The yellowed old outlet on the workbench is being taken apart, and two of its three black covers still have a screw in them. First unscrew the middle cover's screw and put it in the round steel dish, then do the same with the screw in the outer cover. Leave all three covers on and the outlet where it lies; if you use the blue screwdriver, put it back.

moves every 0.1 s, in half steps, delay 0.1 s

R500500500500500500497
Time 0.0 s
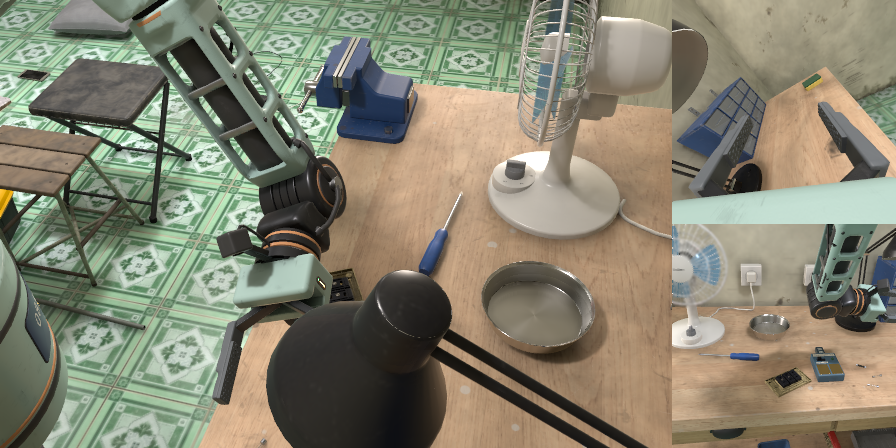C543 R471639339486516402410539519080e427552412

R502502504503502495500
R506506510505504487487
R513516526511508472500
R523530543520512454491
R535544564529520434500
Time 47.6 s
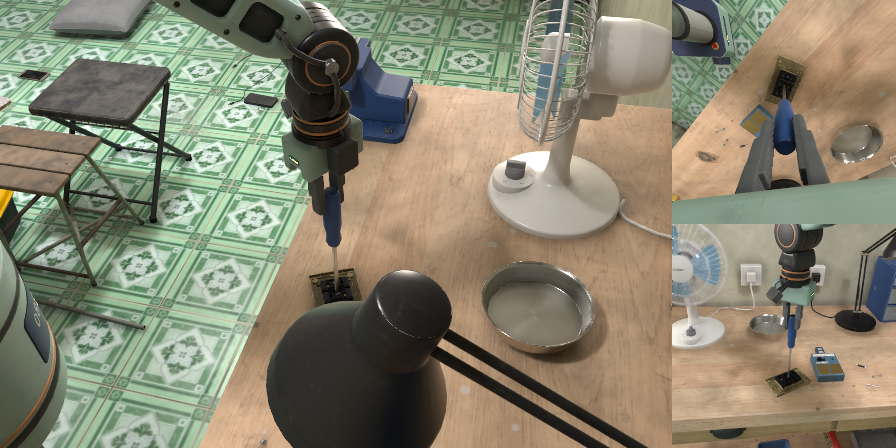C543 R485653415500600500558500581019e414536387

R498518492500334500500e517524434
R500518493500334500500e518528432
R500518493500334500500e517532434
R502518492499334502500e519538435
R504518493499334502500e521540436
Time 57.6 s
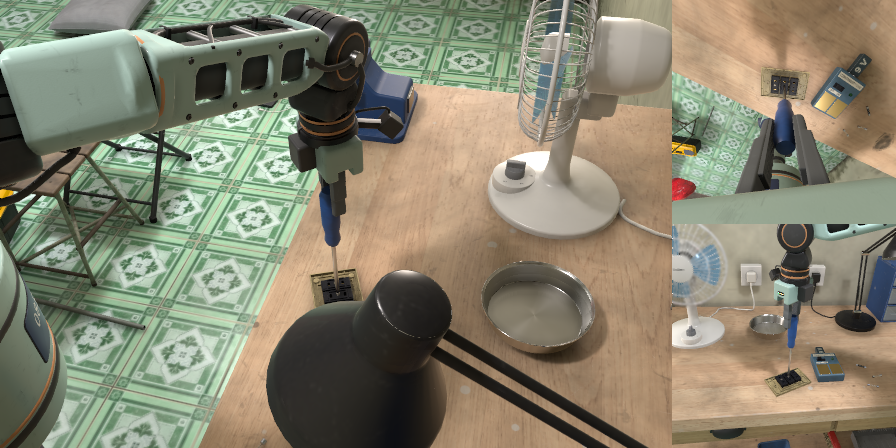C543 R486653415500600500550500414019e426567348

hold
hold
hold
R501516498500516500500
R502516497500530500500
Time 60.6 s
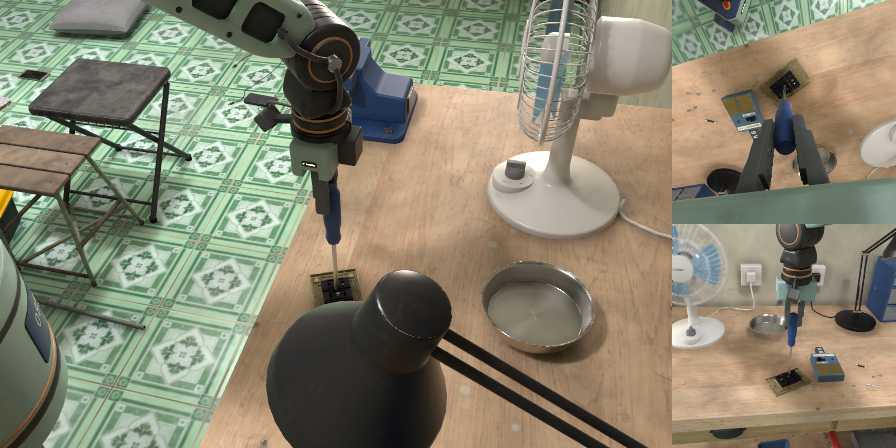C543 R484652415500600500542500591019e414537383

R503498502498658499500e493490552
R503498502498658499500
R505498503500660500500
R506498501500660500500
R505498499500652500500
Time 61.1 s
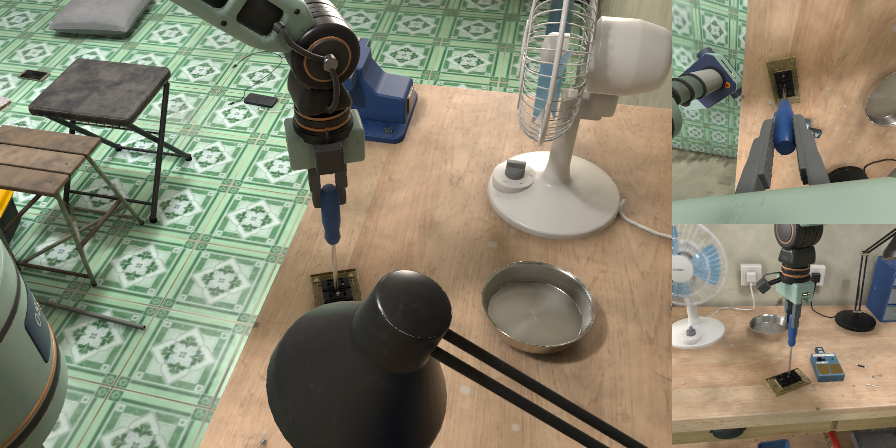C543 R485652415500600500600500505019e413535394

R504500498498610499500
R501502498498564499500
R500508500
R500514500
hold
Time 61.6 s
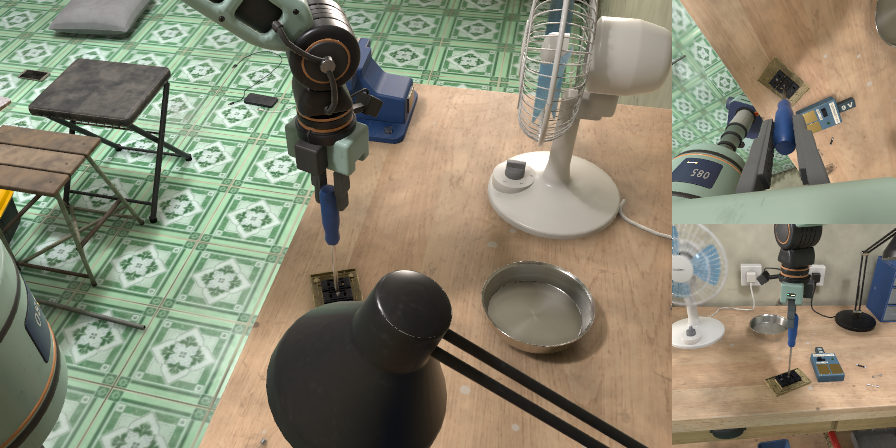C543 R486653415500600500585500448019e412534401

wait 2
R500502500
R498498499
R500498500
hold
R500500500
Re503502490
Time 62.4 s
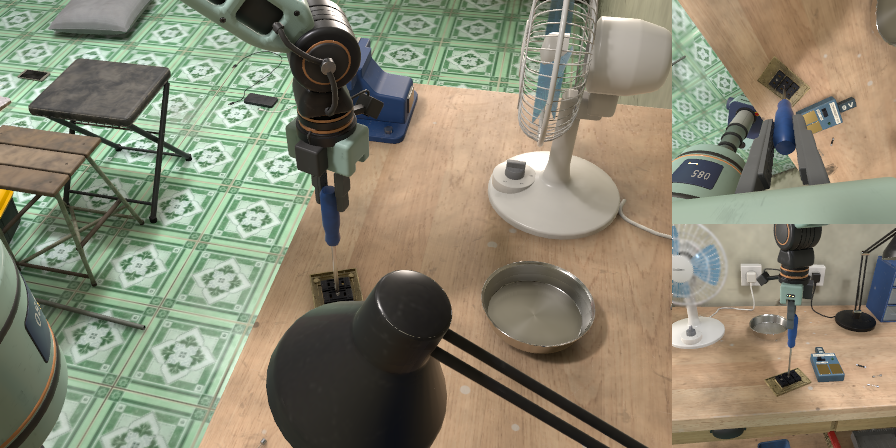C543 R486653415500600500585500448019e412535402

R500504500
R500506500
R500506500
hold
hold
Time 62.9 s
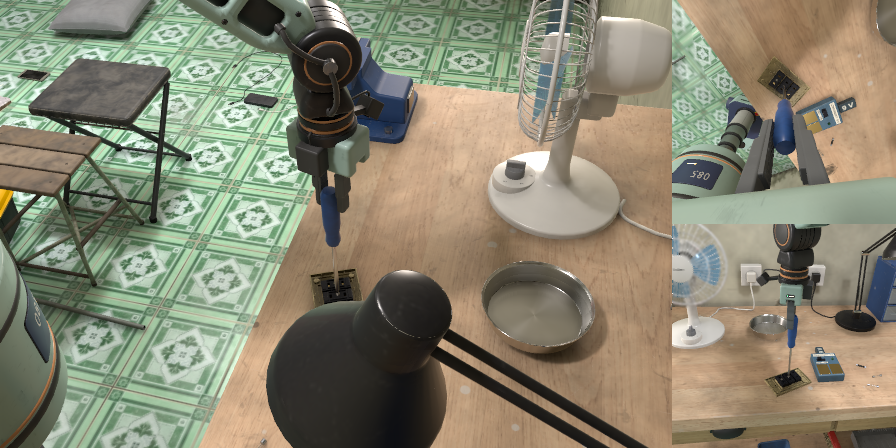C543 R486653415500600499585500448019e413535401

R498512499
R498516499502492501500
R498516499502450501500
R496516500502402501500
R496516500502362501500
R493516500500342500500e510510446
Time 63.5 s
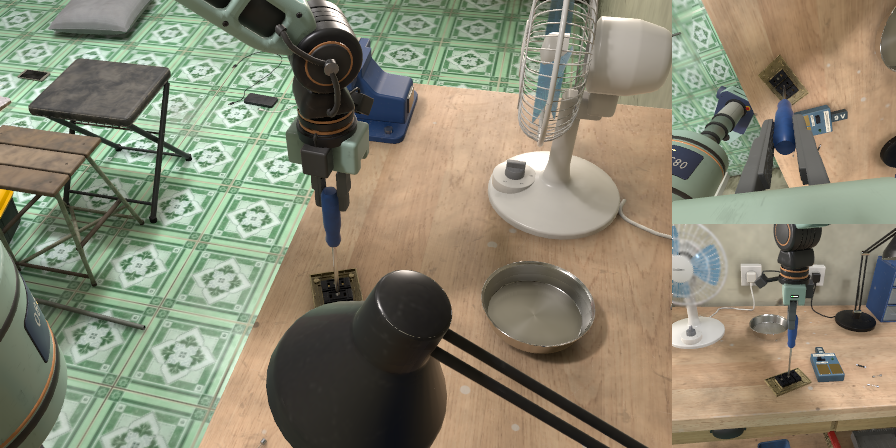C543 R486653415500600500597500474019e413535399

R494516499500336500500
R493516496502334501500
R494516494502334501500
R494518494502334501500e515520435
R497518494500334500500e516522433
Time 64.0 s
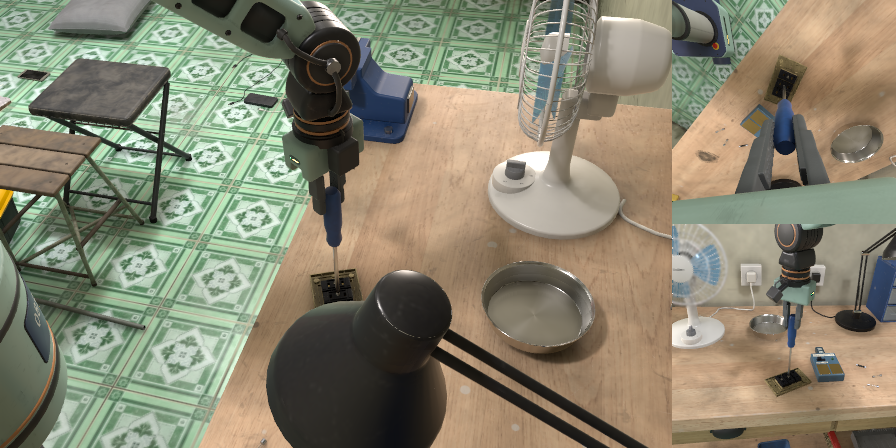C543 R485653415500600500558500581019e415537386

R497518494500334500500
R500518493501334503500
R501518491499332502500
R502518492499332502500e520540433
R502518492500334500500
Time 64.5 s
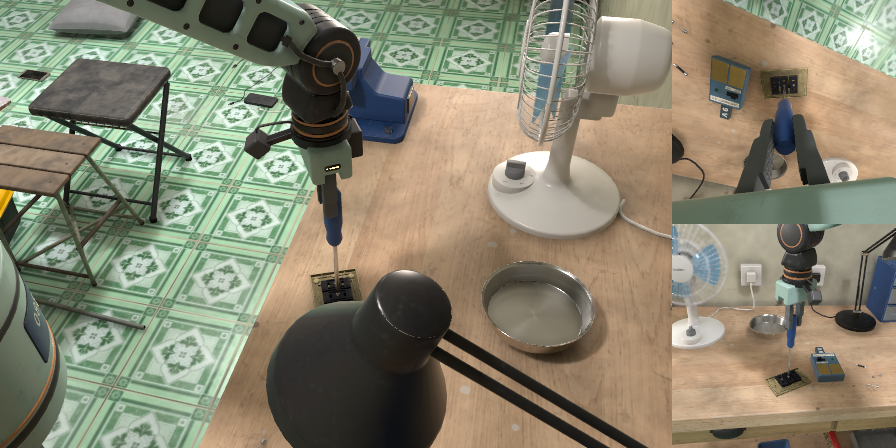C543 R485653414500600500462500592019e416540376

R504518493500334500500
R506518494500334500500
R506518497499334502500e523552440
R505518499499334502500e523558440
R505518499500334500500e522560441
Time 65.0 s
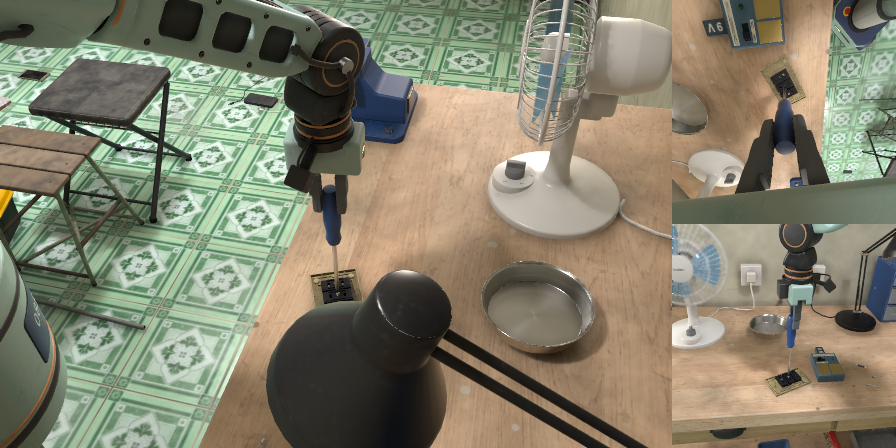C543 R485653413500600500400500506019e419547364

R504518500500334500500e522560446
R506518501500334500500e522560450
R505518503500334500500e521560455
R505518503500334500500e519562458
R502518504500332500500e517560462
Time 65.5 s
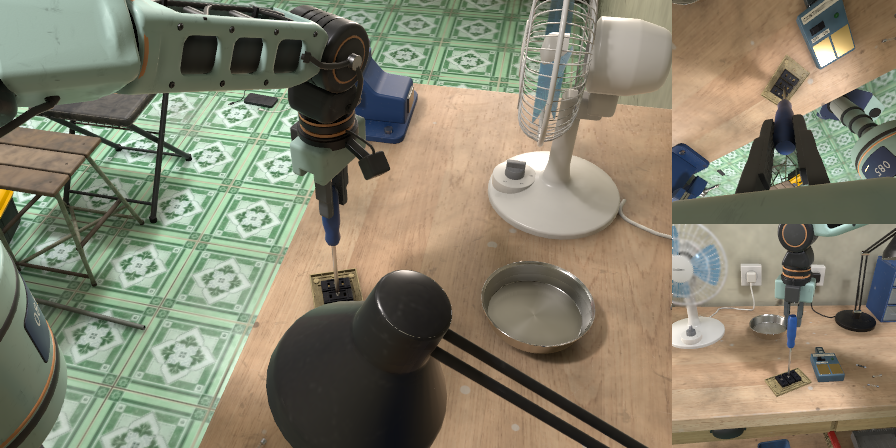C543 R486653414500600500451500413019e423557354

R500518504500332500500e518560464
R500518504500342500500e516556468
R499518502500384500500
R500518500500432500500
hold
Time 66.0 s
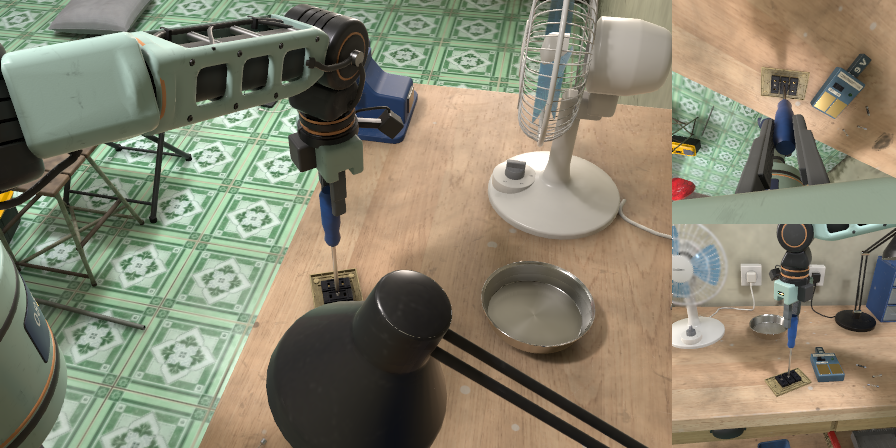C543 R486653415500600500548500412019e426567348

hold
hold
hold
R501518498500516500500
R501516498500530500500
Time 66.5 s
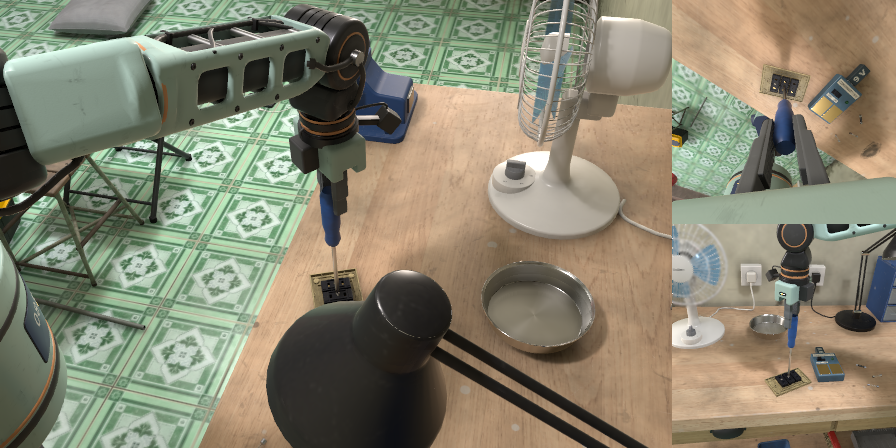C543 R486653415500600500554500416019e426568347

R501508498500532500500
R501500498
R499494497
R498490499500510500500
R498488499500548500500
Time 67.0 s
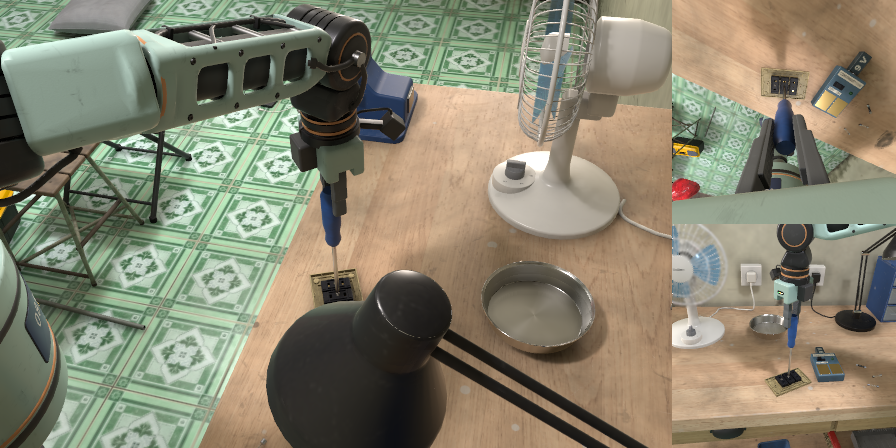C543 R487653414500600500540500408019e425566348

R498490499500596500500e490468517
R499496497500634500500e488458525
R499500495500652500500
R497498494500658500500e485450535
R496498495498660499500
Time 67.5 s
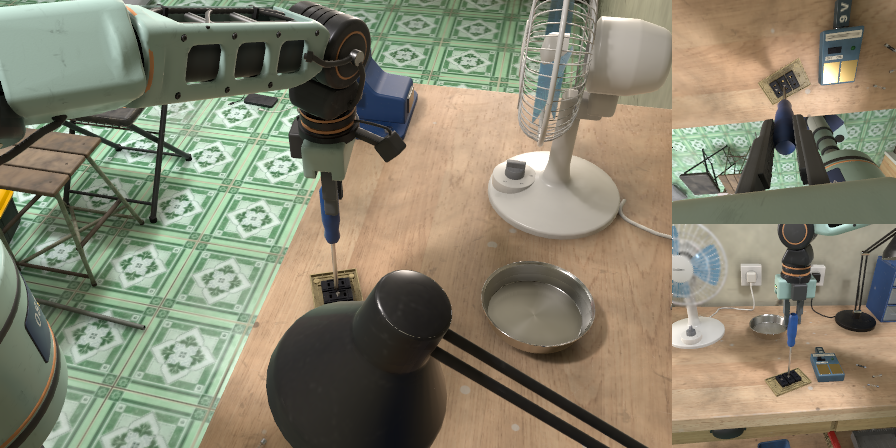C543 R486652414500600500471500404019e423560351

R494498494498660499500e482450540
R495498497498660499500e484452544
R495498497500660500500
R494498499500660500500
R493498500500660500500
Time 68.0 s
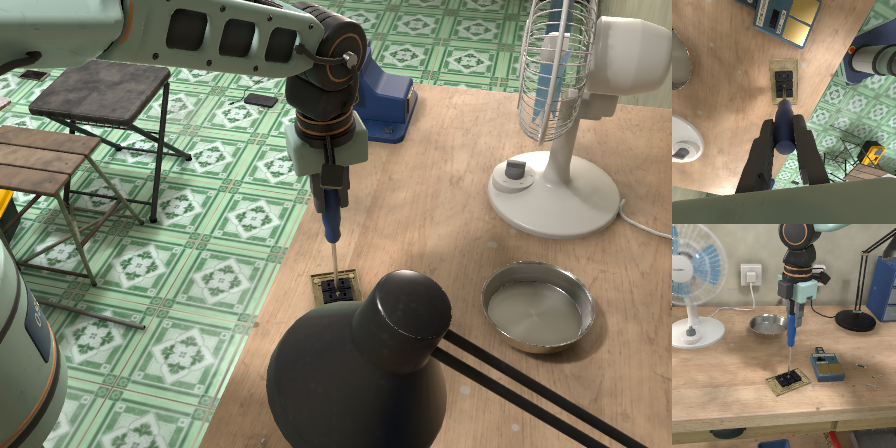C543 R486652413500600500402500482019e420550360

R492498502500658500500e482458555
R495498501500658500500
R496498502500660500500
R496498502500660500500e486468557
R496498507498660499500
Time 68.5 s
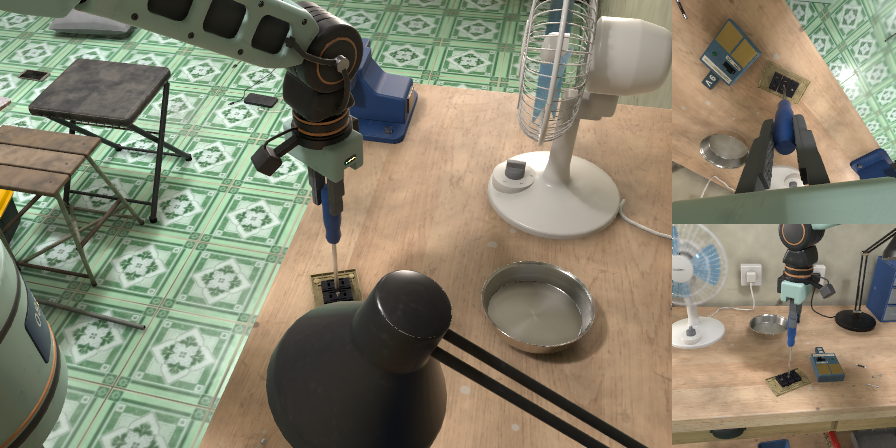C543 R484652414500600500447500585019e416541373

R499498506498660499500
R499498506498660499500e490478557
R501496505500660500500
R502498504500658500500
R505498503501658498500
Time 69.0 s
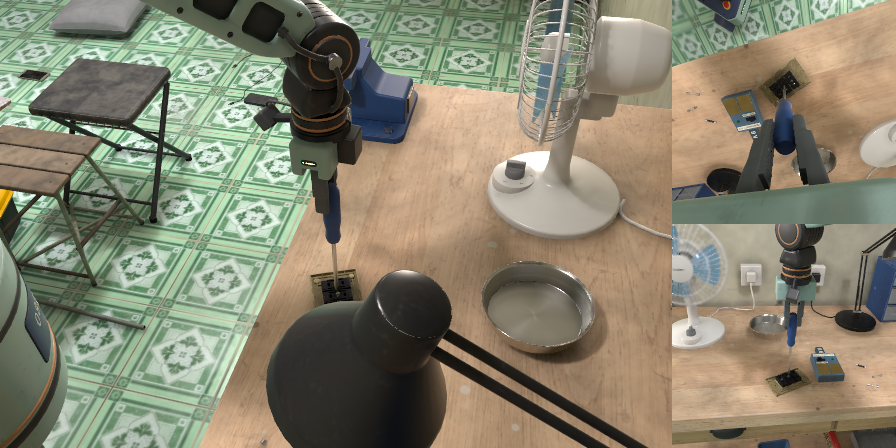C543 R484652415500600500542500591019e414537382

R504498505498658499500
R504498505498660499500e492492553
R504498500500660500500
R505498499500660500500
R505498499500652500500
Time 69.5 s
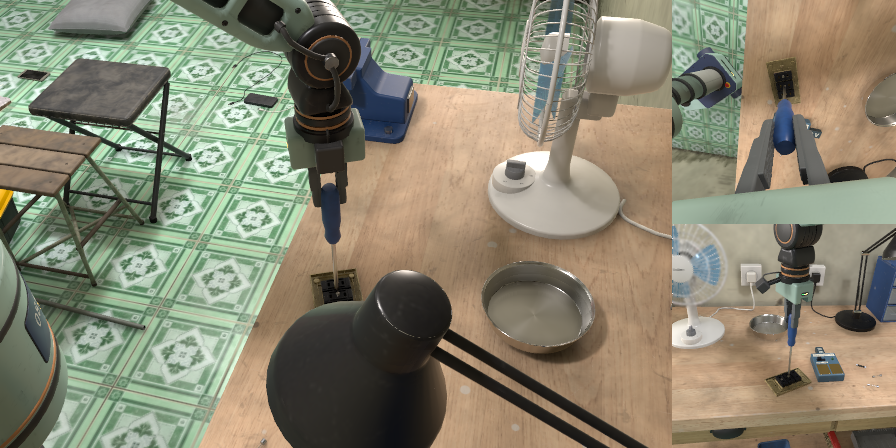C543 R485652415500600500600500505019e413535393

R504498500498610499500
R502502501498564499500
R501508498
R499514497
R498512499
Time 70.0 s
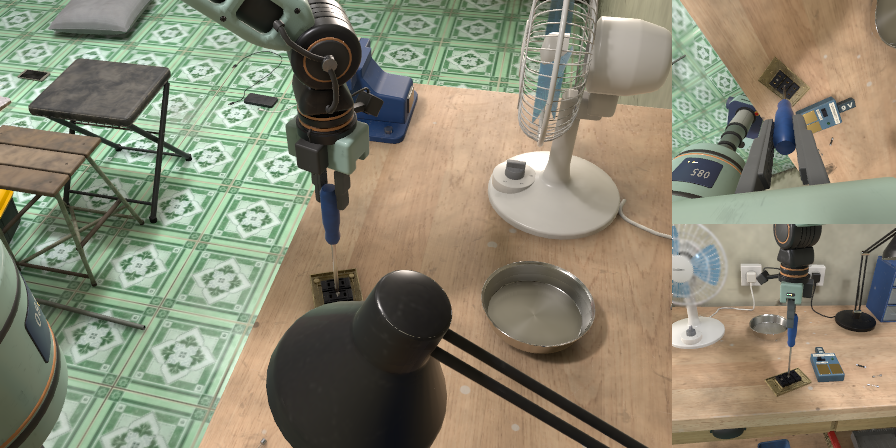C543 R486653415500600500585500448019e413535401

hold
hold
R500506500
hold
hold
R500510500
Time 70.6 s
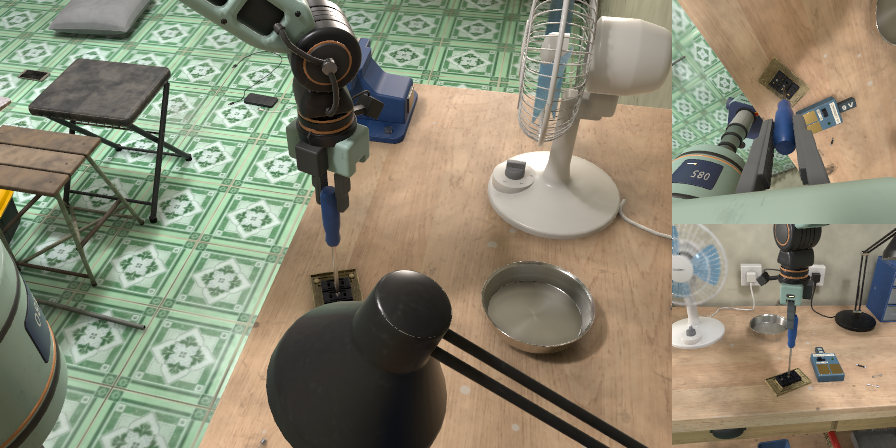C543 R486653415500600499585500447019e413535401

R498514499500492500500
R498516499500450500500
R496516500502400501500e510506459
R494516499502360501500e511508444
R494516499502342501500e511510437
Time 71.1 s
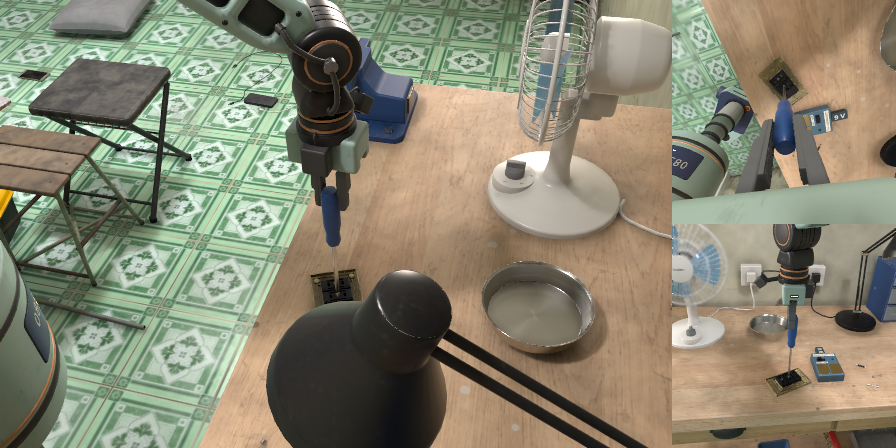C543 R486653415500600499597500474019e413535399

R492516498502336501500e510512439
R493516496500334500500e512514440
R494516494500332500500e513516438
R494516494502332501500e514520436
R497516494502332501500e515524435
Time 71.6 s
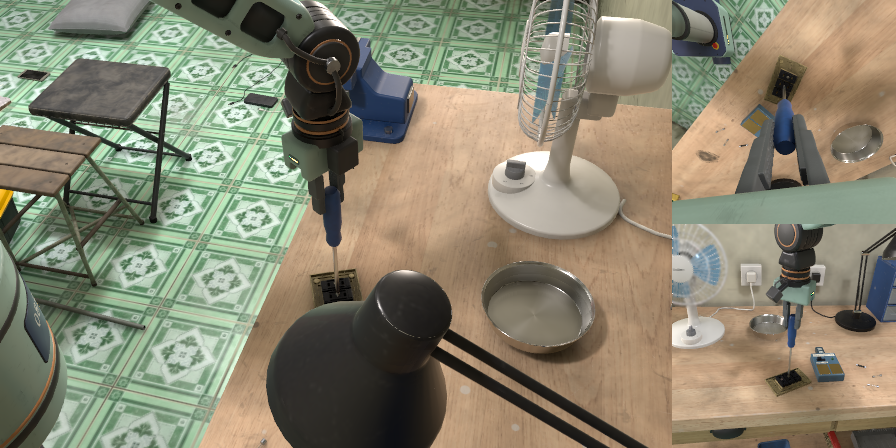C543 R485653415500600500567500575019e414536387

R497516494500334500500e516526436
R500516493500334500500
R501516494500334500500
R502516492499332502500
R504516493499332502500e520544433
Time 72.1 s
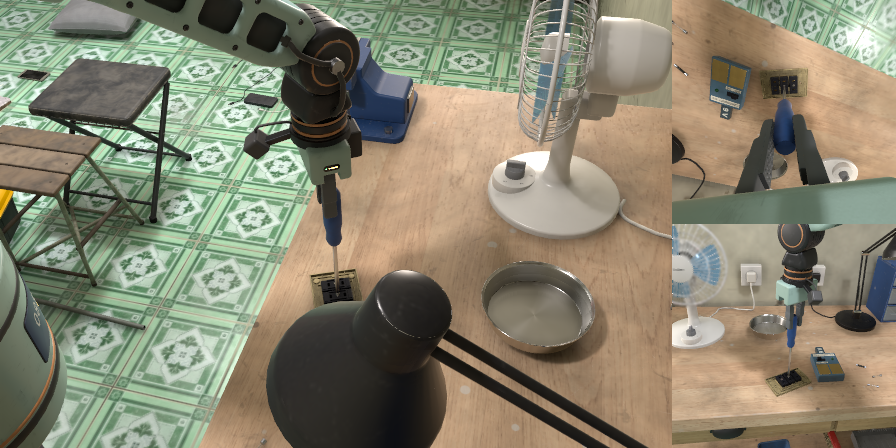C543 R484653414500600500462500593019e416540375

R506516494500332500500
R506516494502334501500
R506516497502334501500
R505516499500334500500e522556441
R506516501500332500500e521558443
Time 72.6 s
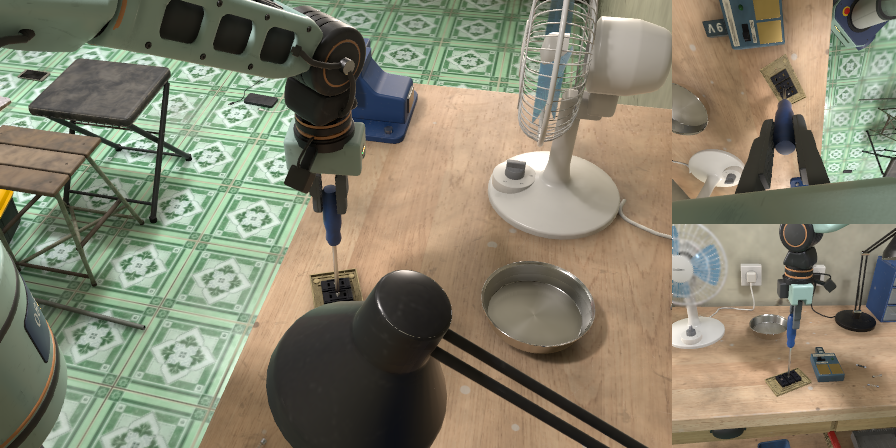C543 R485653413500600500400500506019e419547363

R506516501500332500500e523562444
R506516501502332501500e520562449
R505516503502334501500e520562454
R502516504500334500500e518562457
R502516504500334500500e518562460
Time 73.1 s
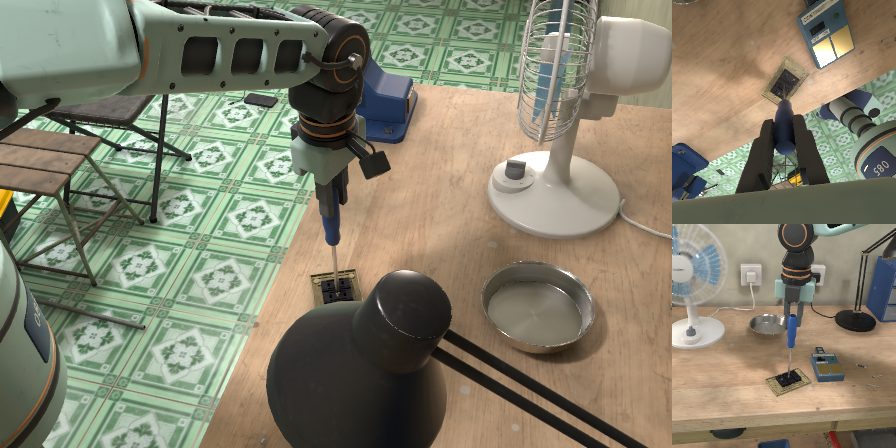C543 R486653414500600500452500412019e423557354

R500516504500334500500e517560462
R500516504502342501500
R499516502502382501500
hold
R500516500
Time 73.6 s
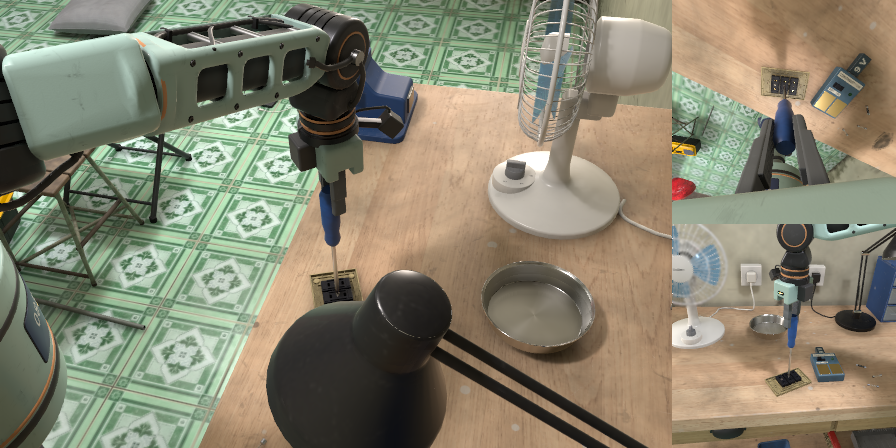C543 R486653415500600500548500412019e426567348

hold
hold
hold
R501516498500514500500
R501516498501528498500
R501508498501528498500
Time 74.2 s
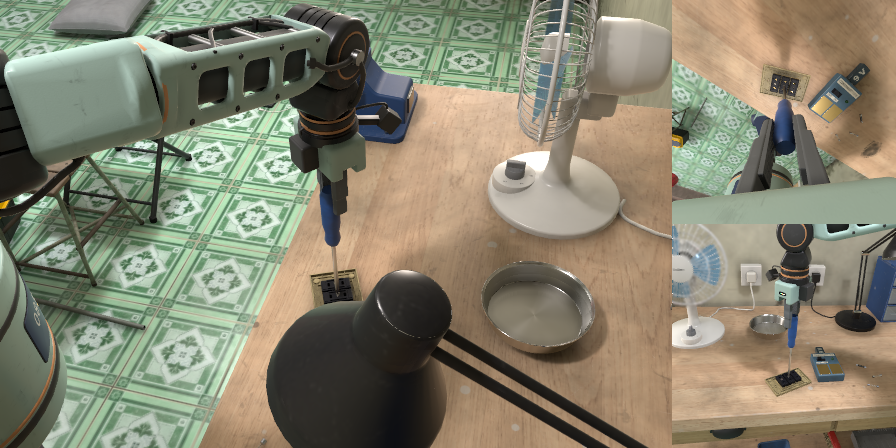C543 R486653415500600500553500415019e426568347

R501500498
R501494498500508500500
R501490498500510500500
R499488497500550500500e493484505
R499490497500596500500e489470515
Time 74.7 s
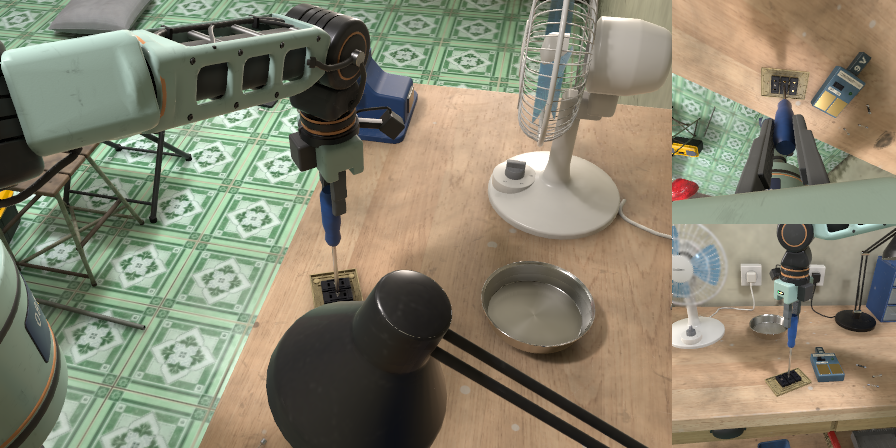C543 R487653414500600500541500409019e425566348

R498496496500634500500e487460523
R498498496500652500500
R496498495500658500500
R497498494500660500500e484448537
R496498495500660500500
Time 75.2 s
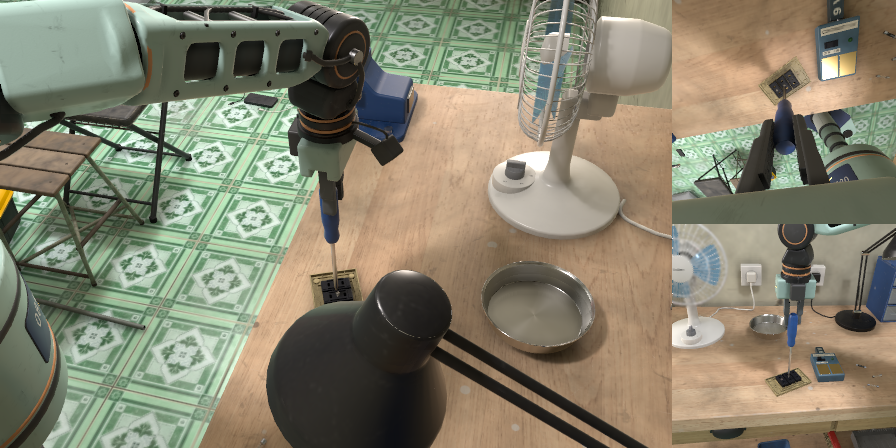C543 R486652414500600500462500408019e423558352

R496498495500660500500e483454541
R495498497498660499500
R494498499498660499500
R493498500500660500500e483456553
R492498502500660500500
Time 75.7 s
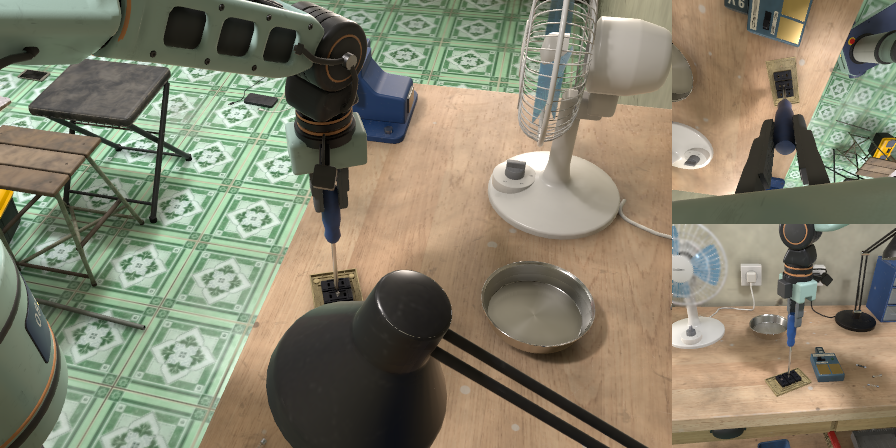C543 R485652413500600500400500492019e419548361

R495498501500660500500
R495498504500660500500e486464557
R497498505500660500500
R497498505500660500500
R498498503500660500500e488474558
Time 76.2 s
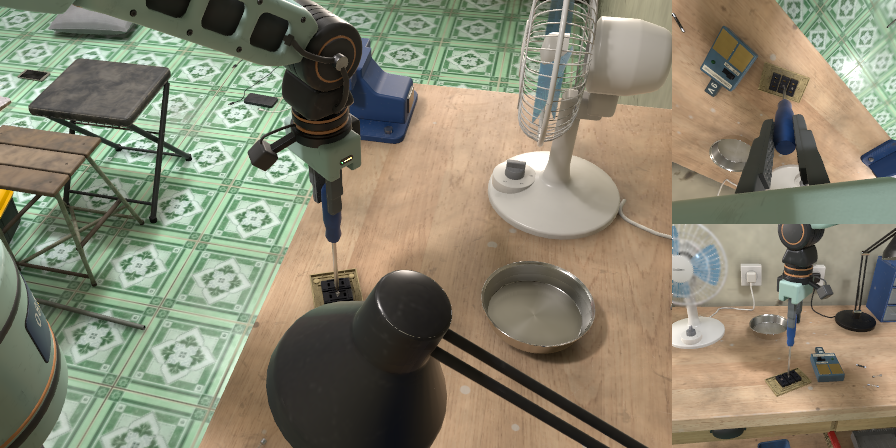C543 R484652414500600500447500585019e416541372

R499498506500658500500
R501496505498658499500
R501498505500660500500e493484556
R504496505498660499500
R504498505500660500500
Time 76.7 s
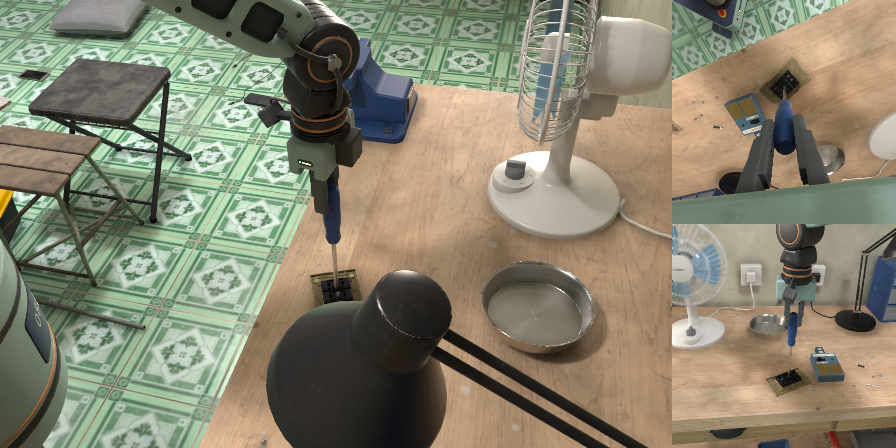C543 R484652415500600500551500586019e414536384

R505498503500660500500e495492553
R505498503500660500500
R505498499498660499500
R505498499498652499500
R504500498498610499500
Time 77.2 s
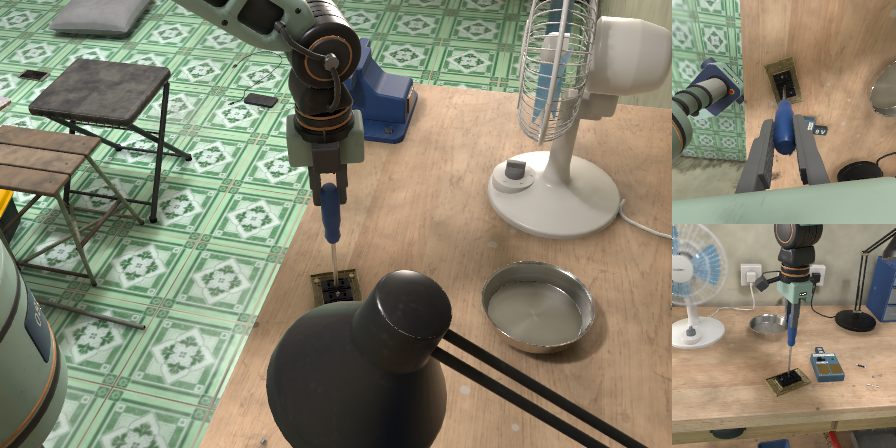C543 R485652415500600500600500494019e413535395

R503502499500564500500
R501508498
R500514500e507506495
hold
R498508499
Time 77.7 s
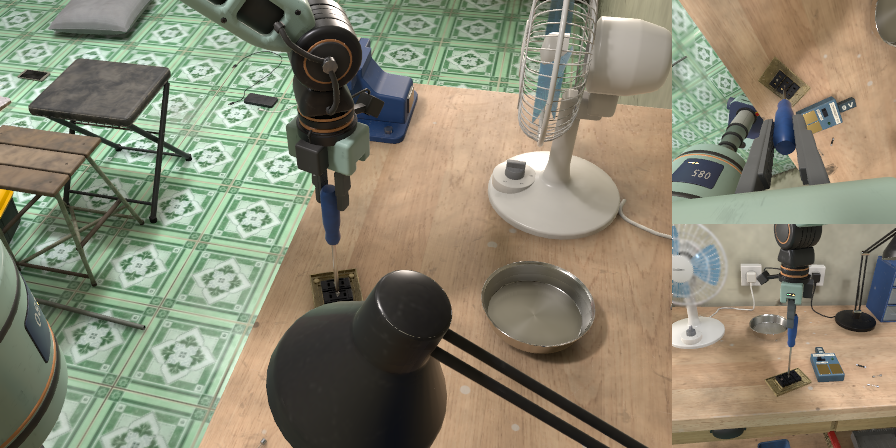C543 R486653415500600500585500447019e413535400

hold
hold
R498502499
R498498499
hold
hold
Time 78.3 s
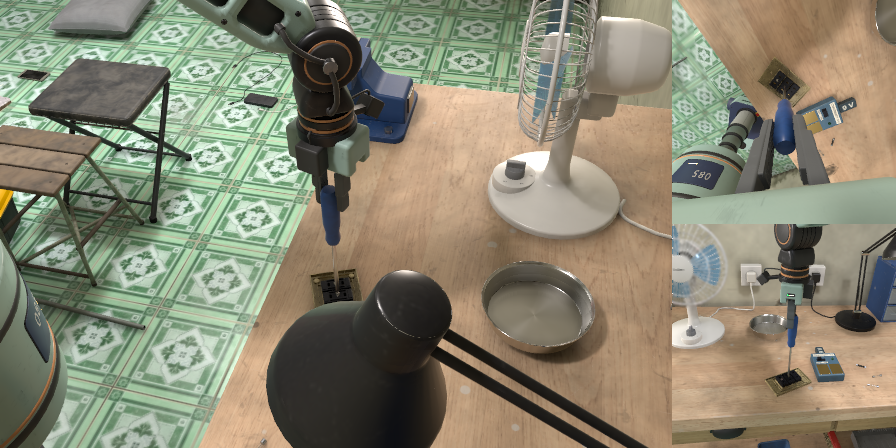C543 R486653415500600500585500447019e413535399

R499500497
R499502497
R499504497
R498508499
hold
R500508500
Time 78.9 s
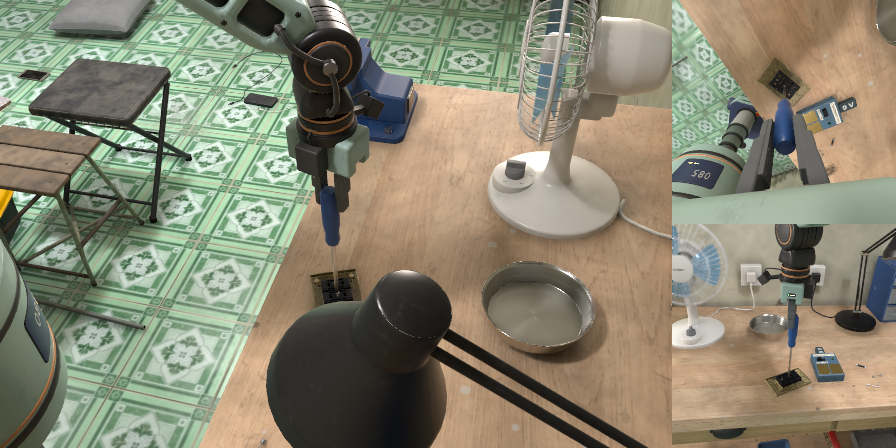C543 R486653415500600500585500447019e413535399

hold
hold
R500502500
R498496499
R500494500
R501496498
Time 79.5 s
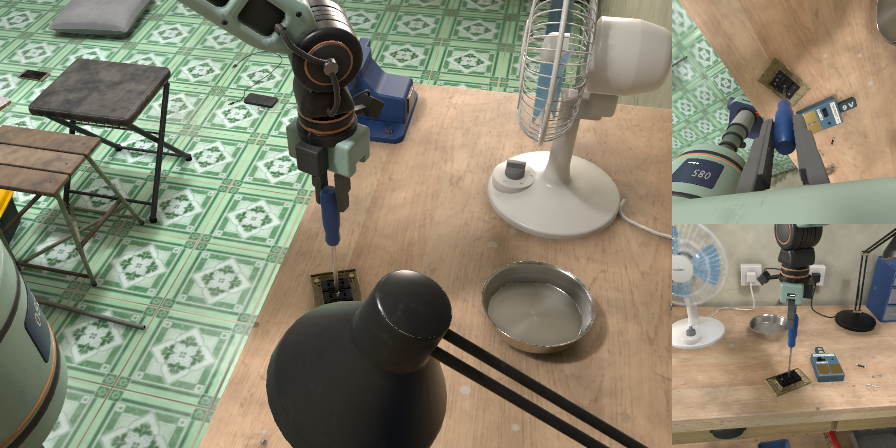C543 R486653415500600500585500447019e413535399

R501498498
hold
R501502498
R501502498
R500506500
R500508500
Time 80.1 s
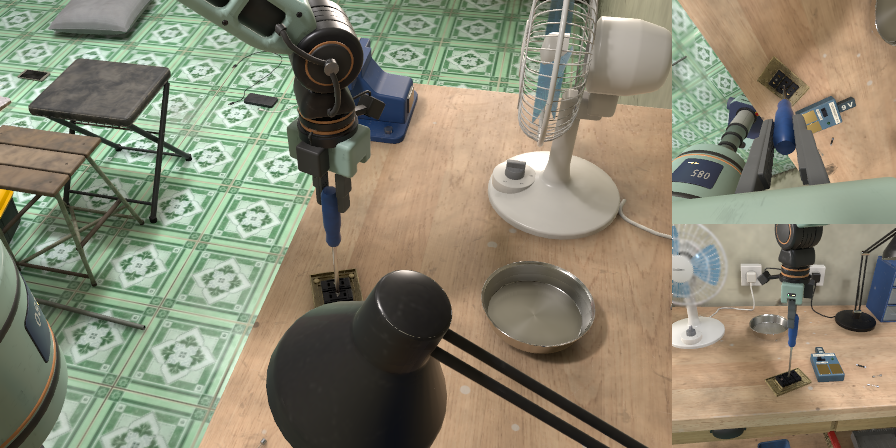C543 R486653415500600500585500447019e413535399

hold
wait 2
R497502501
R497496501
R497494501
R499496502
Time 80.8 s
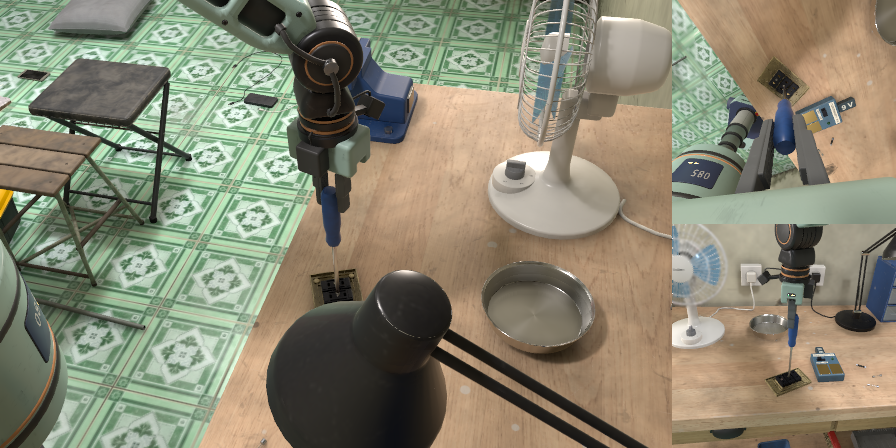C543 R486653415500600500585500447019e413535399

R499498502
R499502502
R498502503
R499502502
R499504502
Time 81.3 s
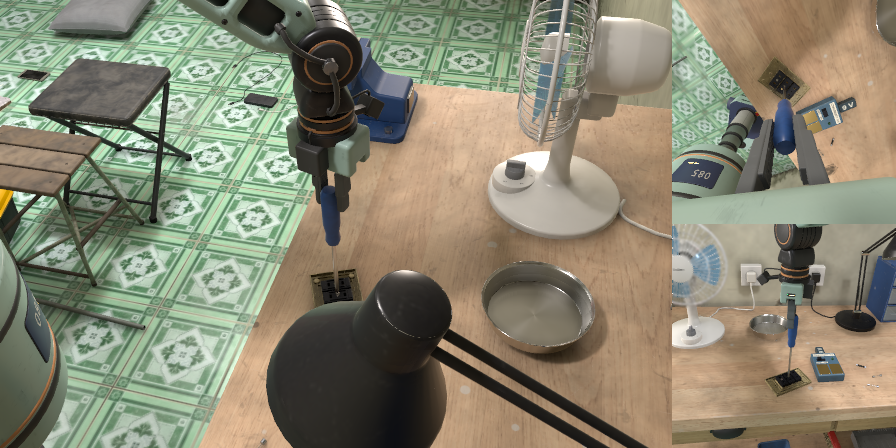C543 R486653415500600500585500447019e413535399

R498506499
R499506497
hold
hold
hold
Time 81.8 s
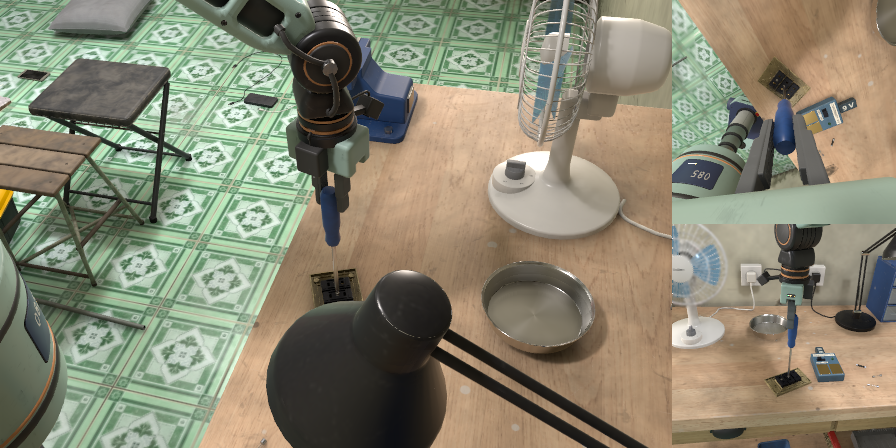C543 R486653415500600500585500447019e413535400

R500510500
R500514500500492500500
R497516501500450500500
R496516500500402500500e508508466
R494516499500362500500e508508449
R494516499500342500500e511510441
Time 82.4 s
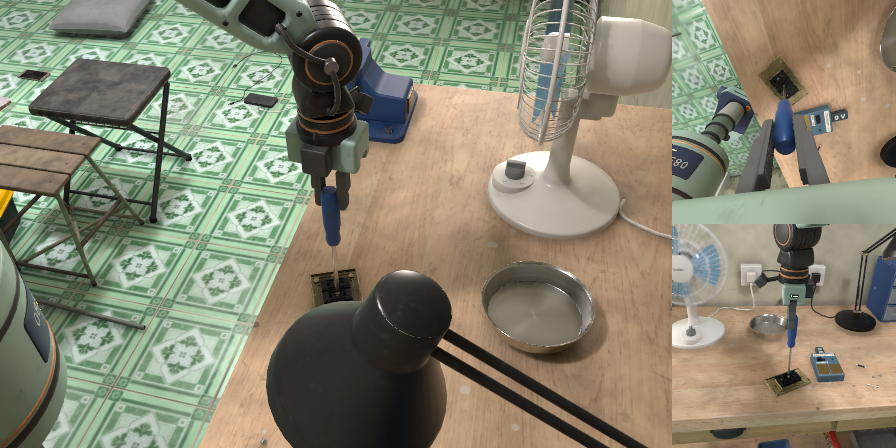C543 R486653415500600500599500484019e413535396

R493516496502336501500e512512440
R493516496500334500500e512514440
R494516494502334501500e513516438
R495516493502334501500e514520436
R498516492502334501500e515524435
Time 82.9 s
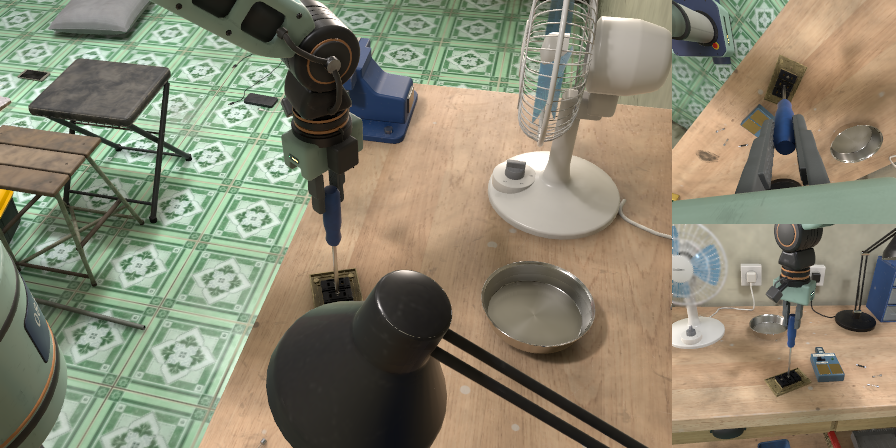C543 R485653415500600500567500575019e414536387

R498516492500334500500e515528435
R500516493500334500500e515530435
R500516493500334500500e517534434
R502516492500334500500e519538435
R504516493500334500500e519542435
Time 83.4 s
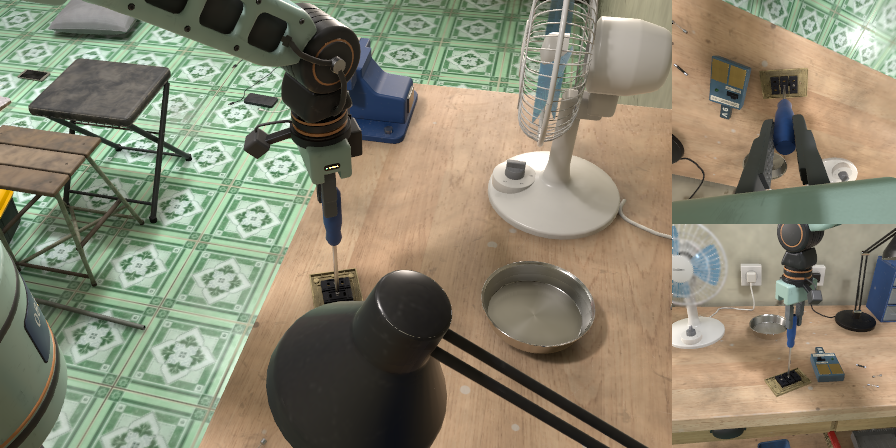C543 R484653414500600500462500592019e416540375

R504516493502334501500e521546436
R506516494500334500500e520550438
R506516497500334500500e521552440
R506516497500334500500e521556443
R505516499500334500500e522558446
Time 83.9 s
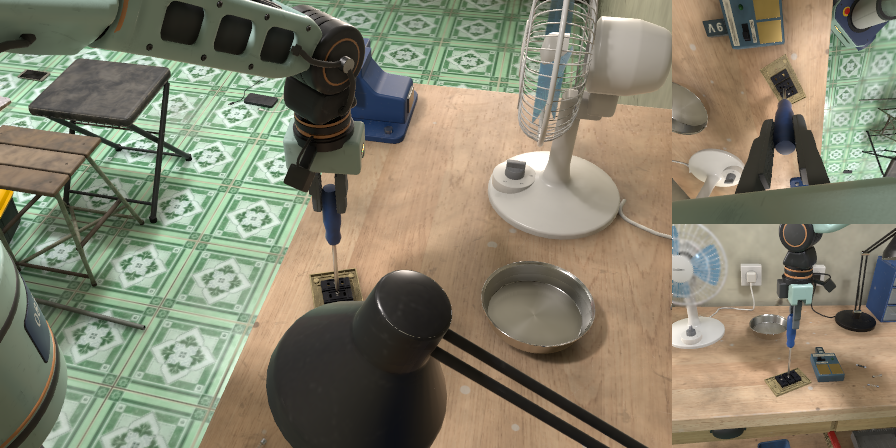C543 R485653413500600500400500506019e419548363

R505516499500334500500e520558449
R504516500500334500500e521560452
R505516503500334500500e520560456
R505516503500334500500e521562459
R502516504500334500500e519560463
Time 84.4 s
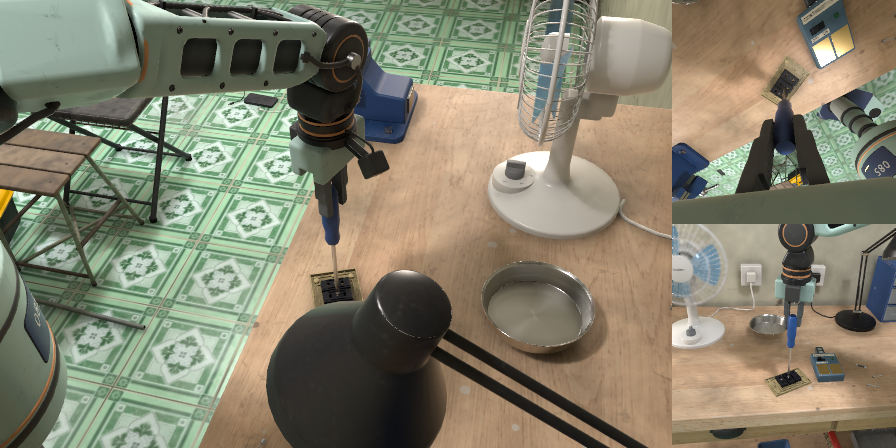C543 R486653414500600500452500412019e423558353

R501516503502334501500e516560463
R501516503502342501500e513556469
R499516502500384500500e510542478
R499516502500432500500
hold
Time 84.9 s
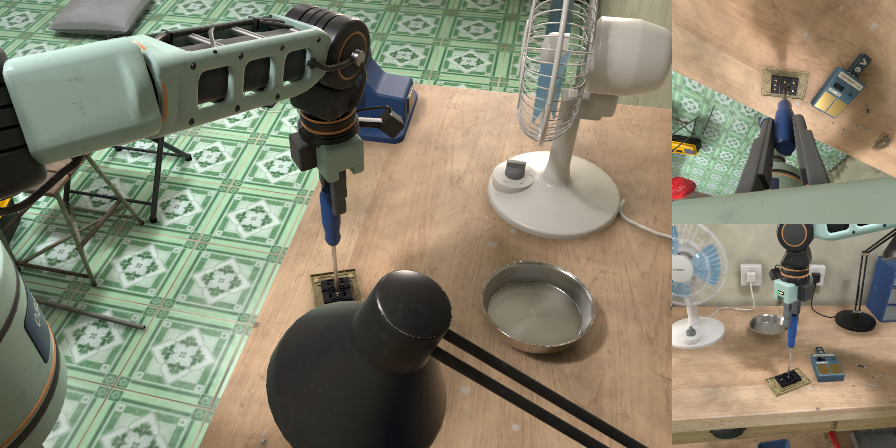C543 R486653415500600500548500412019e426568347

hold
hold
hold
R501516498500516500500
R502514497500530500500
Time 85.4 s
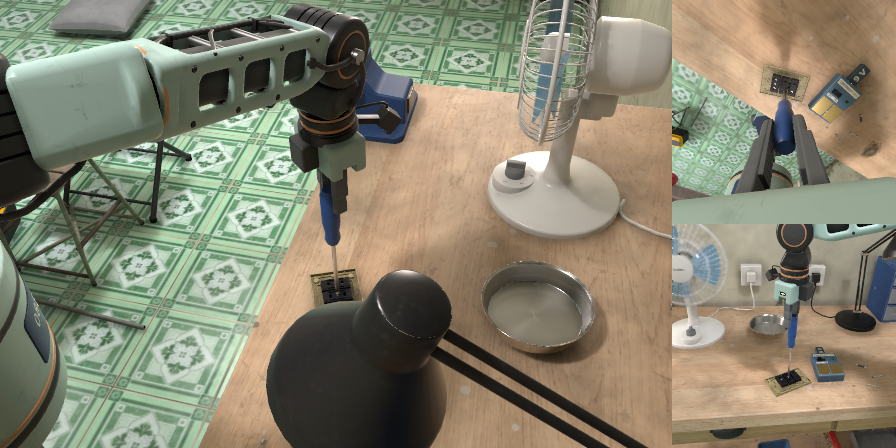C543 R486653415500600500554500416019e426569347

R500508496500530500500
R499500497
R499494497
R499490497500510500500
R499488497500550500500e493482505
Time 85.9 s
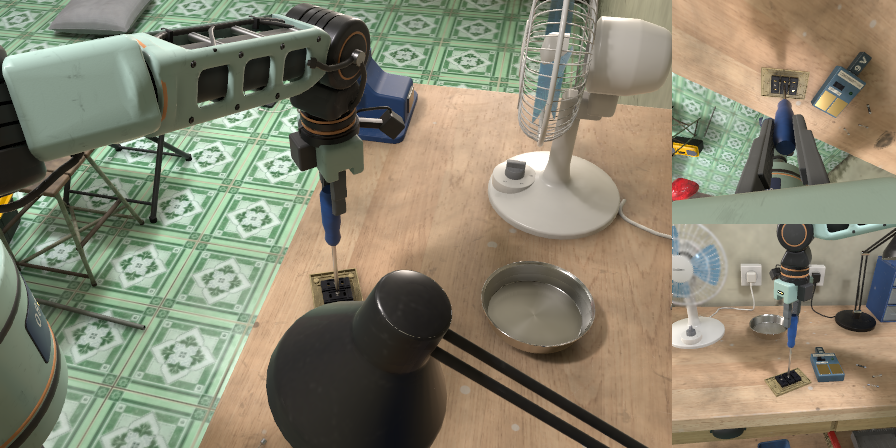C543 R487653415500600500541500409019e425567347

R500492496500596500500e489468515
R499496495500634500500e487458523
R499498495500652500500
R497498494498658499500e484448532
R497498494498660499500
